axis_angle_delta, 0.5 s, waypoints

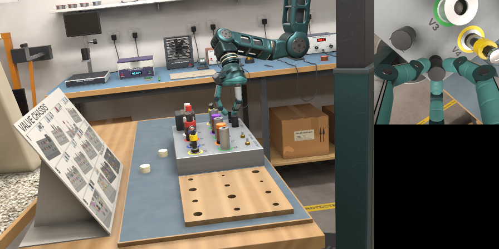R 224 279 99, 6 7 -100, 85 -52 1, 21, tips 0 -19 153, 16 9 153, -17 10 153. Base. Camera -509 1491 452, 59 -77 -26, -81 -58 -10

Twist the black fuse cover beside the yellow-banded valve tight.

position: 0.1 -0.1 0.1; rotation: 0.05 0.07 -1.00 58.7; gripper: 0.3; thumb: 0.0 0.8 -0.3; index: -0.9 -0.6 -0.5; middle: 0.9 -0.6 -0.5
base: 0.1 0.0 0.0
